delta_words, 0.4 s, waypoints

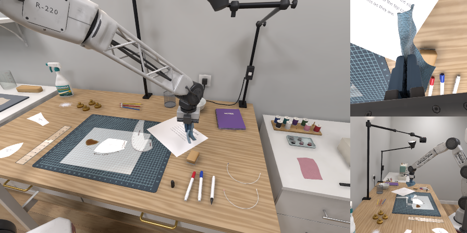R 45 503 664, 1 100 0, 98 -1 -20, 2. Camera 624, -2 55 84, 100 3 0

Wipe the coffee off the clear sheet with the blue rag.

R left 100 away 10 tipaway 0 open 2
